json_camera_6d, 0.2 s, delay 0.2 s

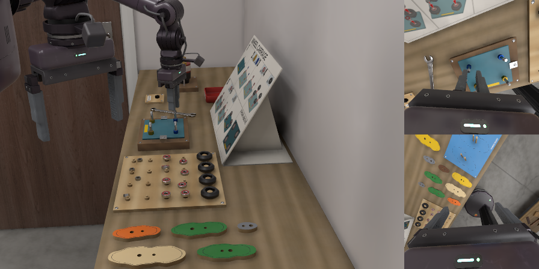R -182 -20 712, 2 92 39, -77 26 -59, 110. L -88 -91 1464, 2 92 39, -34 38 -86, 20. Base. Camera 571, -2 -92 -39
{"right": {"position": [-0.182, -0.020, 0.712], "rotation": [0.643, 0.287, -0.710, -0.765, 0.264, -0.587], "gripper": 0.110}, "left": {"position": [-0.088, -0.091, 1.464], "rotation": [0.938, 0.115, -0.326, -0.345, 0.377, -0.860], "gripper": 0.020}, "base": [0.000, 0.000, 0.000]}

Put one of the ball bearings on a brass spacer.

{"right": {"position": [-0.181, -0.019, 0.712], "rotation": [0.643, 0.288, -0.709, -0.765, 0.265, -0.586], "gripper": 0.110}, "left": {"position": [-0.091, -0.076, 1.399], "rotation": [0.940, -0.155, 0.303, 0.339, 0.363, -0.868], "gripper": 0.029}, "base": [0.000, 0.000, 0.000]}
